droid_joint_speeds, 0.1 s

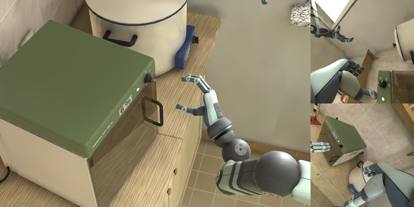R joints 159 28 54 78 76 -31 -45, 515 -226 488, 0 0 -100, 100 0 0, 81, tips 13 -10 103, 18 89 104, 3 90 105, -11 90 102. L joints 109 6 21 92 -84 49 -138, 617 -24 318, 98 -21 -6, 10 66 -75, 61, tips 12 -2 104, 18 -75 106, 3 -75 105, -11 -76 102. Torso joints 790. Camera 407 827 1312, 21 -61 -76, -96 -29 -3

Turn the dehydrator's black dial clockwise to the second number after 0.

[0.00, -0.07, -0.02, -0.10, 0.02, -0.06, -0.05, 0.00, 0.000, 0.000, 0.000, 0.000, 0.000, 0.000, 0.000, 0.000, 0.000, 0.000, 0.000, 0.000, 0.03, 0.12, 0.12, 0.14, 0.06, -0.07, -0.10, 0.01, 0.000, 0.026, -0.009, 0.001, -0.026, 0.001, 0.000, -0.029, 0.002, 0.000, -0.036, 0.001, -0.018]
